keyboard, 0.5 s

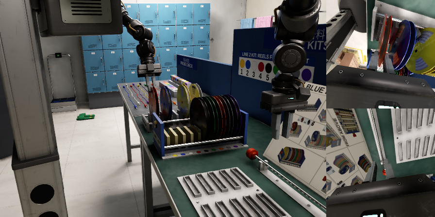R 316 272 651, 0 100 0, -97 0 -25, 22. L -60 244 1172, 13 87 -48, 97 0 25, 14. Base. Camera 413, -1 28 96, 100 3 0

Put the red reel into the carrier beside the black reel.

L> d4 r20 s15 x4
